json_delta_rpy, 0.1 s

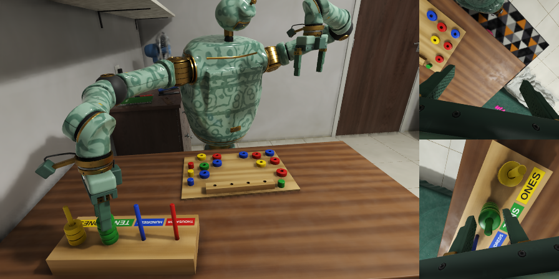R 526 -618 118, 3 -12 -99, -99 -12 -2, 45. L 381 167 326, 0 0 -100, 0 100 0, 110. Camera 996 -588 477, -81 42 -42, 48 87 -5

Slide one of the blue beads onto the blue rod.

{"right": {"position": {"x": -0.6, "y": 2.2, "z": 1.8}}}
